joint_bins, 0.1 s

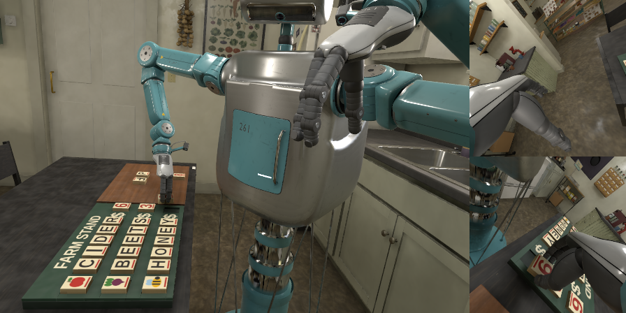R joints -39 109 -26 133 -68 -12 116, 215 -302 821, 0 0 -100, 49 87 0, 36, tips 15 21 124, 22 71 125, 4 72 125. L joints 67 73 -16 131 82 -106 46, 387 339 1183, 0 0 -100, -100 0 0, 96, tips 15 12 123, 21 -106 124, 4 -106 125. Torso joints 321. Base. Camera 709 509 1234, -68 -69 -27, -73 68 9

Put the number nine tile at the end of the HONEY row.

121 130 133 130 139 122 120 54 128 128 128 128 128 128 128 128 128 127 128 128 128 128 128 128 255 128 128 128 128 128 128 128 128 128 128 128 128 128
